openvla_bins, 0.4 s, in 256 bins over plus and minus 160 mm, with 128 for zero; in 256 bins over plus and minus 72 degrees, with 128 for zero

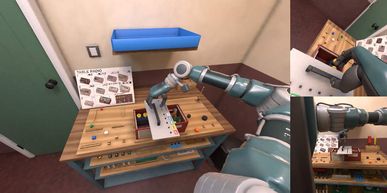R 60 47 572, -1 77 64, -100 3 -5, 34, tips 16 22 124, 24 71 126, 6 71 125, -10 40 66, -21 39 59. Base. Head -31 40. Camera 630, 0 -77 -64

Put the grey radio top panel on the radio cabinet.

127 134 133 128 122 123 89 128 128 128 128 128 128 128 128 128 128 128 128 128 128 128 128 128 128 128 128
